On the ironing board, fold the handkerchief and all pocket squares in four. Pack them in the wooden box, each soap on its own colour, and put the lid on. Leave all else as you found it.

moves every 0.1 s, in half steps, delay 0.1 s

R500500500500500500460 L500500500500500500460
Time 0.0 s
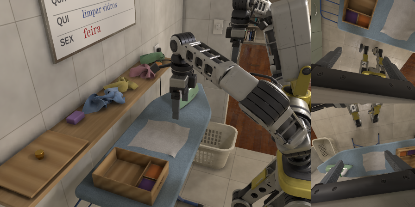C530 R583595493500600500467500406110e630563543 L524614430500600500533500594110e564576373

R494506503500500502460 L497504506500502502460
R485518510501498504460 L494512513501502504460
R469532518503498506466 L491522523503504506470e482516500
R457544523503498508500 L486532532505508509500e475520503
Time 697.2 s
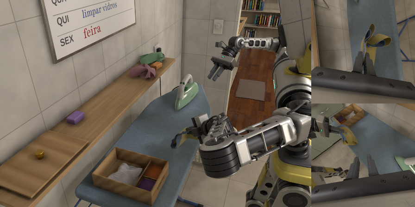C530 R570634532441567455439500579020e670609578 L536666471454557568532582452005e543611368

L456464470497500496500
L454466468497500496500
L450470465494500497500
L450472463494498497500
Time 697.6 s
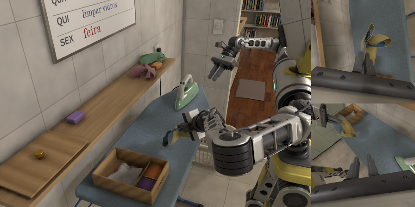C530 R570634532441567455439500579020e670609578 L527658466456560566534580450005e548601360

L450478463494498497500
L450484463496500497500
L450490465496500497500e519496478
L450494465496500497500e515512482
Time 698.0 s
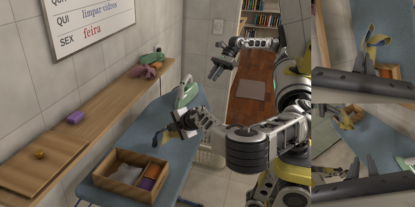C530 R570634532441567455439500579020e670609578 L515652457457564563536577447005e553595355

L450496465496500497500e512506485
L448494463496500497500e509498491
L448496463e507504493
L450496463496500499500e505510493
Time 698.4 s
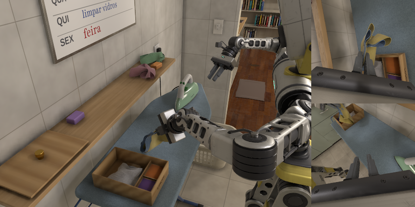C530 R570634532441567455439500579020e670609578 L504651450458567562538575445005e555596352

L452498463
L456500466498500498500
L465500475498500498500
L476500483
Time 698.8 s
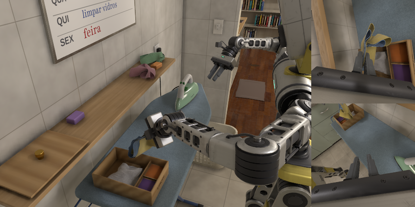C530 R570634532441567455439500579020e670609578 L493651442459568561538573444005e556598351

L487500492
L496500497
hold
hold
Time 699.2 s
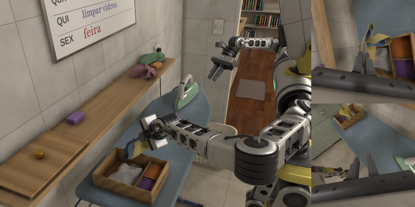C530 R570634532441567455439500579020e670609578 L490651440459569560539573443005e556598351

hold
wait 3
L494502497
L487502494502498500500
L479504491506496499500
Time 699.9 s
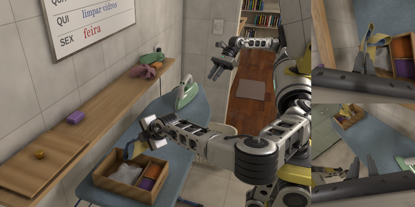C530 R570634532441567455439500579020e670609578 L489651439459568560539573444005e556598351

L475506489508496499500
L472508486508496499500
L469508488510494499500
L471510490510494499500
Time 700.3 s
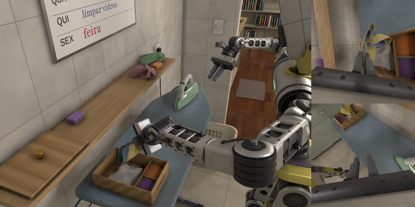C530 R570634532441567455439500579020e670609578 L483652437457565563541576449005e555600351

L471512492508494499500
L473514494508494497500
L474514497508494497500
L476516497508496499500
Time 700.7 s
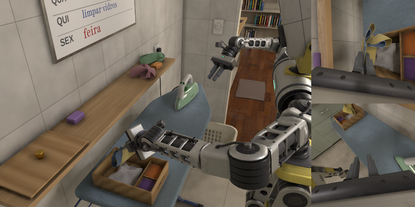C530 R570634532441567455439500579020e670609578 L477655435456562565545578457005e554603353

L476518499508496499500
L478520499508496499500
L478522499506496499500
L478524499506496499500
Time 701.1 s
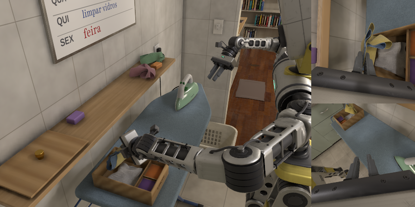C530 R570634532441567455439500579020e670609578 L472659435454558567547580463005e552607355

L480526501506496499500
L482526502506496499500
L484524502506496497500
L490520503e492512511
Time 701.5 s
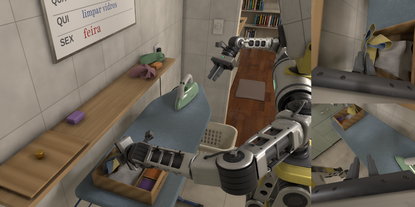C530 R570634532441567455439500579020e670609578 L468665436453556569549581468005e550612357

L494516503502498498500e493506509
L496508501e495504505
L498502500
hold
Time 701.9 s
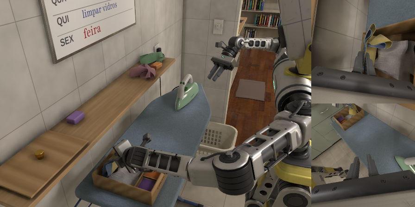C530 R570634532441567455439500579020e670610578 L466668436453555569550581469005e549615359

hold
hold
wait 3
L497504504
L493508507
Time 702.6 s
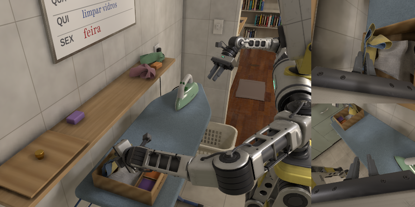C530 R570634532441567455439500579020e670610578 L466668436453555569550581469005e549615359

L491512511496502499500
L492518511494502501500
L495522509492502501500
L498526502490504499500
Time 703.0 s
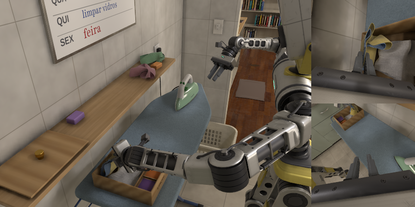C530 R570634532441567455439500579020e670610578 L465671438454557568549580466005e547616362

L500526498484506496500
L505530495480506495500
L509526493478506495500
L512524487480506495500
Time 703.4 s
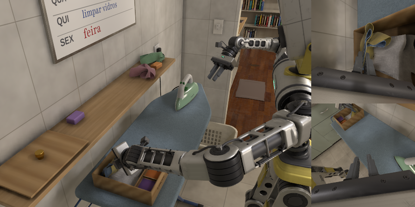C530 R570634532441567455439500579020e670610578 L465677438458566562549574455005e544615366

L512522483480508497500e495480507
L513522479480508495500
L513518479482508496500
L515520478482508496500
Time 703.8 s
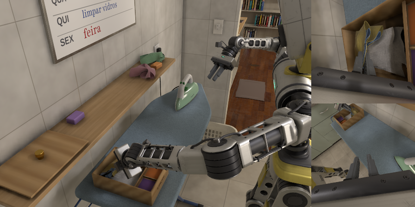C530 R570634532441567455439500579020e670609578 L468682434463576554548565442005e543611367

L515516478482508496500
L515516478485506494500
L515516482487504494500
L514516484489502494500
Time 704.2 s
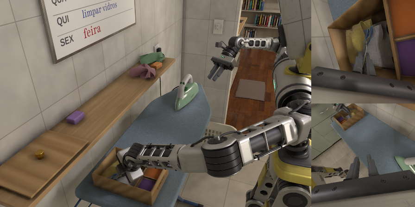C530 R570634532441567455439500579020e670609578 L471685429469583546547556432006e543610368

L512512487491502495500
L509510491495500495500
hold
hold
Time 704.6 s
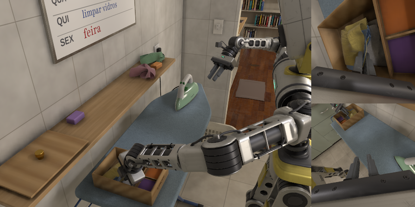C530 R570634532441567455439500579020e670609578 L473688427472586542548551429006e543609368

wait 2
L500500500498500500500
L502502500
L506502501
L510504499
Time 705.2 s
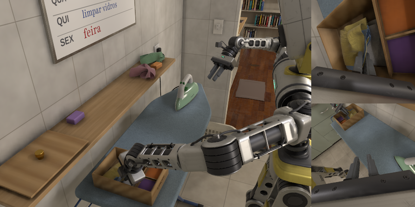C530 R570634532441567455439500579020e670609578 L473688427472586541548550428006e543609368

L510506497
L510506499498500498500
hold
hold
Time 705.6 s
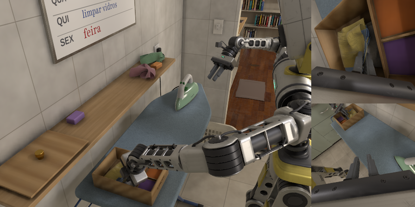C530 R570634532441567455439500579020e670609578 L475689427472587541549550428006e543609367

hold
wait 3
L500500498500500500514
hold
hold
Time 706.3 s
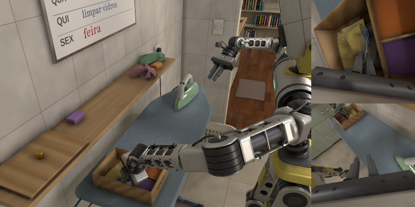C530 R570634532441567455439500579020e670609578 L476689427472587541549550428011e543609367

L500500502
hold
hold
hold
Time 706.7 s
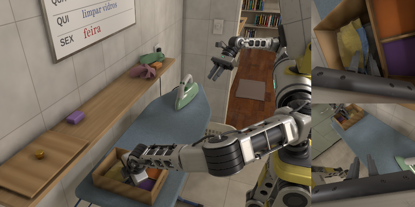C530 R570634532441567455439500579020e670609578 L476689427472587541549549428020e543609367

L503494496
L503488494
L505482491
L507478491e509482489
L509476489
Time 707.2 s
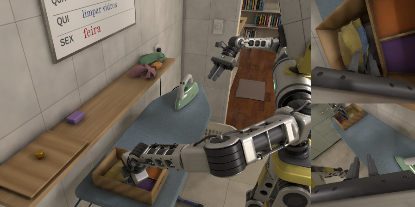C530 R570634532441567455439500579020e670609578 L476686426472587541549549428020e544607365

L507476491
L505482491
L505488495
L503496496
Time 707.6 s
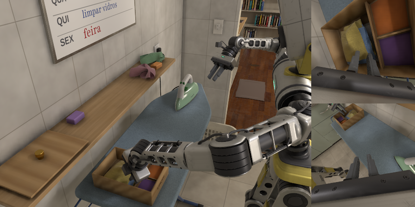C530 R570634532441567455439500579020e670610578 L478682424472587541549550428020e546604362

hold
L500500500
hold
L502496500
L506482499502502502500
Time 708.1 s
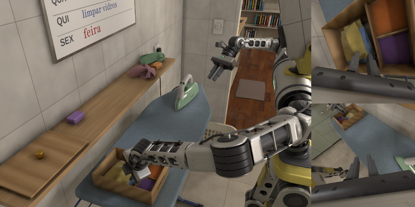C530 R570634532441567455439500579020e670610578 L478681423472587541549549428020e547604361

L510462497504504503500
L517442496507504505500
L523426497509504505500e531482464
L522420505511506506500e530480468
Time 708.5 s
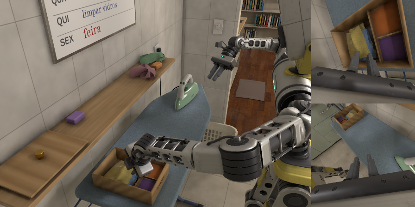C530 R570634532441567455439500579020e670610578 L481671422471584545546554429020e550602357

L518418518513510508500e525486475
L519420539515510508500e518492482
L525420556517510508500e509488493
L529424570517512508500e502486500
